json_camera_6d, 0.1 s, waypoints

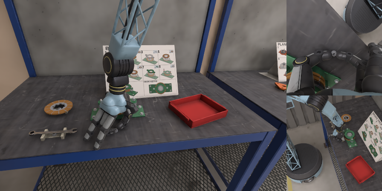R -114 144 642, -11 90 41, -67 24 -70, 11, tips 0 -18 158, 30 108 170, 0 16 160, -30 112 167. Base. Camera 447, 4 -87 -49
{"arm": {"position": [-0.114, 0.144, 0.642], "rotation": [0.737, 0.353, -0.576, -0.667, 0.243, -0.704], "gripper": 0.011, "thumb": [0.000, -0.018, 0.158], "index": [0.030, 0.108, 0.170], "middle": [0.000, 0.016, 0.160], "ring": [-0.030, 0.112, 0.167]}, "base": [0.000, 0.000, 0.000]}

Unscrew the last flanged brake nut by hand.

{"arm": {"position": [-0.115, 0.143, 0.642], "rotation": [0.737, 0.356, -0.575, -0.667, 0.248, -0.703], "gripper": 0.016, "thumb": [0.000, -0.022, 0.158], "index": [0.030, 0.108, 0.170], "middle": [0.000, 0.019, 0.160], "ring": [-0.030, 0.113, 0.168]}, "base": [0.000, 0.000, 0.000]}
